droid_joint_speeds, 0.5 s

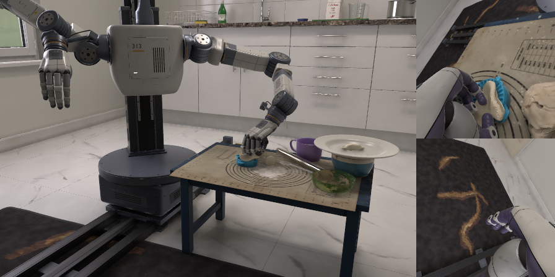R joints -19 128 17 125 81 -42 64, 496 -293 277, 0 0 -100, 100 0 0, 96, tips 15 -12 123, 21 106 124, 4 106 125, -13 107 122, -28 104 102. L joints 44 74 -67 100 116 -53 -76, 433 314 27, 1 -6 -100, -15 99 -6, 5, tips 18 -33 107, 18 -62 108, 6 -44 74, -10 -41 66, -22 -40 58. Torso joints 250. Camera 1527 -219 437, -91 30 -27, 31 95 0

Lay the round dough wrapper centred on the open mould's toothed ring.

[0.00, 0.00, 0.00, 0.00, 0.00, 0.00, 0.00, 0.00, 0.000, 0.000, 0.000, 0.000, 0.000, 0.000, 0.000, 0.000, 0.000, 0.000, 0.000, 0.000, 0.000, 0.000, 0.000, 0.10, 0.09, 0.09, 0.12, 0.01, -0.12, 0.14, 0.75, -0.002, 0.026, 0.001, -0.005, -0.026, -0.002, 0.000, 0.000, 0.000, 0.000, 0.000, 0.000, 0.001, 0.003, 0.004, 0.000]
